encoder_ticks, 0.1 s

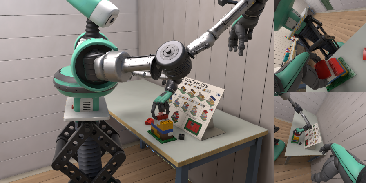R joints 99 43 -47 56 101 -111 -50, 523 -308 1287, 0 1 -100, 27 96 1, 77, tips 15 1 124, 24 93 125, 6 92 125, -10 40 66, -22 39 59. L joints 51 36 -61 92 94 -101 -118, 367 106 878, 5 -17 -98, 97 25 0, 58, tips 14 -11 124, 23 -83 126, 6 -83 125, -10 -43 56, -22 -42 51. Torso joints 316. Base. Camera -20 -1161 1426, 19 94 -30, 98 -20 -1
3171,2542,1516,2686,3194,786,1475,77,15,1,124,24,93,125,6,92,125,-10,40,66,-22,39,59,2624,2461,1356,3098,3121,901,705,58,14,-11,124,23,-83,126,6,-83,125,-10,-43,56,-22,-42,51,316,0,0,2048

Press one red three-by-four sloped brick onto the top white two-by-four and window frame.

3173,2540,1515,2681,3192,785,1474,77,15,1,124,24,94,125,6,92,125,-10,40,66,-21,40,59,2617,2456,1349,3084,3110,909,693,43,17,-43,118,22,-67,124,6,-68,122,-10,-43,56,-21,-41,51,316,0,0,2048
